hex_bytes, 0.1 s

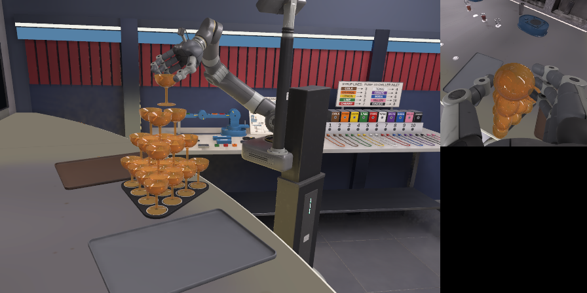R -180 125 1277, -51 57 -64, -78 1 62, 76, tips 0 -50 176, 30 45 178, 0 50 179, -30 45 178. Base. Camera 575, 1 29 96, 100 -3 0

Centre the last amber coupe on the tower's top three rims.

7FF7FE8397F88017F5998800800800800800800800800800800800800800800800
